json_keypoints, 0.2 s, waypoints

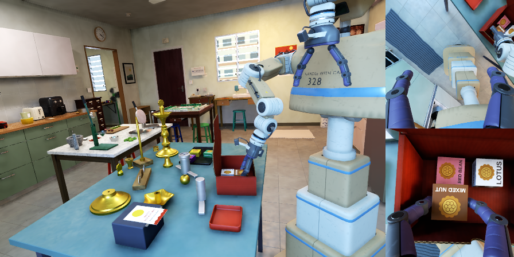R 444 -153 859, 32 -28 -91, -65 -76 0, 53, tips 0 -35 146, 0 35 146. L 386 133 1232, 0 0 -100, 0 -100 0, 126, tips 0 75 146, 0 -74 147. Base. Camera 1018 524 1277, -46 -86 -23, -87 48 -9
{"right": {"points": [405.5, -119.6, 967.6, 467.3, -124.9, 858.6, 419.9, -180.3, 858.8], "thumb": [0.0, -34.9, 145.7], "index": [0.0, 34.6, 146.3]}, "left": {"points": [386.5, 133.3, 1351.7, 386.4, 60.4, 1231.6, 386.3, 206.5, 1231.7], "thumb": [0.0, 74.5, 146.0], "index": [0.0, -74.0, 146.6]}, "base": [0.0, 0.0, 0.000]}

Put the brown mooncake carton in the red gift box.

{"right": {"points": [405.5, -119.0, 955.1, 462.5, -129.8, 846.0, 424.5, -174.3, 846.3], "thumb": [0.0, -24.4, 143.7], "index": [0.0, 19.4, 143.5]}, "left": {"points": [386.5, 133.2, 1351.7, 386.3, 60.3, 1231.6, 386.3, 206.4, 1231.8]}}
